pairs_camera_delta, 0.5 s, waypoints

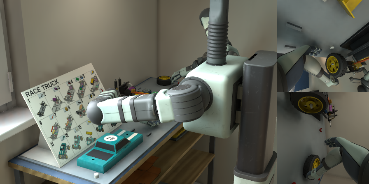R 232 -42 2107, -8 68 73, -100 -9 -3, 81, tips 13 -19 98, 17 98 99, 3 98 100, -11 99 97. L 58 81 1792, 67 -34 66, -30 -94 -17, 81, tips 13 16 99, 17 -95 101, 4 -96 102, -11 -96 99. Base. Camera 772, -1 -94 -35

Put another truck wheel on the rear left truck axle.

R: position x=+6 y=-1 z=+32 rotation rx=+17.4 ry=+0.4 rz=-5.4 thumb thumb_x=+0 thumb_y=+0 thumb_z=+0 index index_x=+0 index_y=+0 index_z=+0 middle middle_x=+0 middle_y=+0 middle_z=+0 ring ring_x=+1 ring_y=+0 ring_z=+0 | L: position x=+0 y=+0 z=+0 thumb thumb_x=+0 thumb_y=+0 thumb_z=+0 index index_x=+0 index_y=+0 index_z=+0 middle middle_x=+0 middle_y=-1 middle_z=+0 ring ring_x=+0 ring_y=+0 ring_z=+1 | base forward=+0 left=+0 turn_left=+0.0
